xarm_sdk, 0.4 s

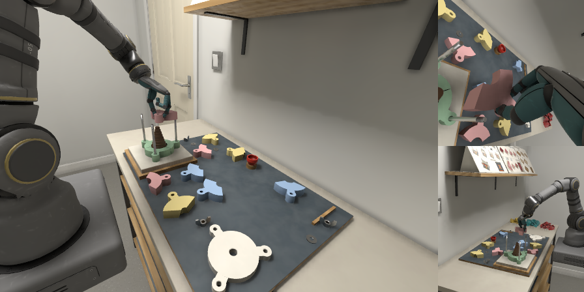R 367 221 211, -15 -22 -96, 81 -58 0, 7, tips 16 26 104, 13 53 105, 5 37 53. Base. Camera 169 -379 409, 53 72 -45, 82 -57 5
arm.set_servo_cartesian([366.9, 220.6, 211.3, 179.7, 15.3, 54.2])
arm.set_gripper_position(73)
arm.move_thumb(16.0, 25.7, 103.8)
arm.move_index(12.7, 53.5, 104.7)
arm.move_middle(5.3, 36.9, 53.3)
base.move(0.0, 0.0, 0.0)

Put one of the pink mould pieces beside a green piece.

arm.set_servo_cartesian([349.6, 242.1, 209.2, 179.9, 14.7, 60.3])
arm.set_gripper_position(4)
arm.move_thumb(17.3, 54.0, 90.5)
arm.move_index(18.5, 25.7, 91.0)
arm.move_middle(5.3, 37.9, 52.3)
base.move(0.1, -0.1, 0.0)
